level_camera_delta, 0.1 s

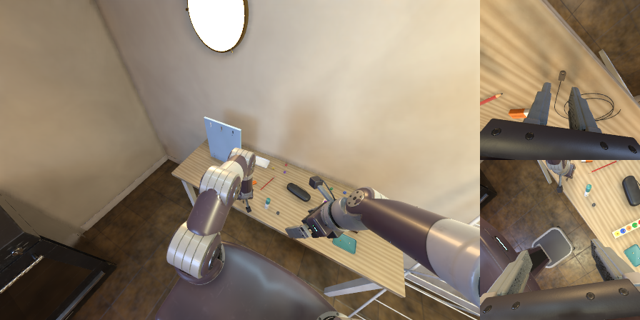R 188 509 199, -26 93 25, 82 7 57, 94. L 20 934 520, -3 94 33, -100 -1 -7, 30. Base. Camera 967, 0 75 66, 100 0 0

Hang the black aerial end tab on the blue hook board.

R500500500 L500506499500500500500 B500500500
